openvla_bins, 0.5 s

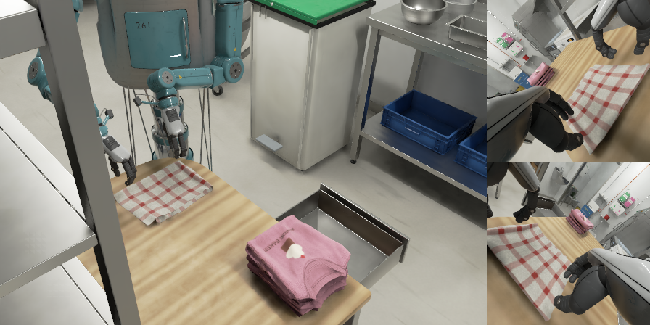R -358 41 1491, 2 79 61, 79 36 -50, 38, tips 15 21 124, 21 73 125, 4 73 125. L -219 -39 1594, 1 79 61, -47 -54 70, 37, tips 15 -21 124, 21 -73 125, 4 -73 125. Base. Camera 1848, 0 -78 -62

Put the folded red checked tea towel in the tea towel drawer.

131 157 149 129 130 130 100 128 128 128 128 128 128 128 128 128 129 159 146 126 127 127 100 128 128 128 128 128 128 128 128 128 128 128 128
